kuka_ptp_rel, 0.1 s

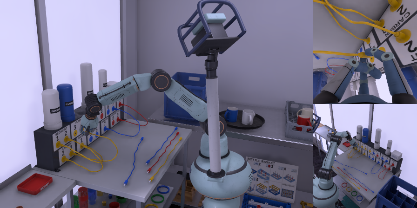R joints -30 38 71 -41 60 54, 620 207 171, 41 -36 -84, 90 -1 44, 19, tips 0 28 102, 13 1 145, -12 1 145. Torso joints 286. Base. Camera -283 1545 889, 33 -88 -33, -93 -36 2

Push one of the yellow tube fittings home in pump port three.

PTP_REL {A1 1.09, A2 1.19, A3 -1.07, A4 0.02, A5 -2.16, A6 -3.78}
GRIP(4.0)
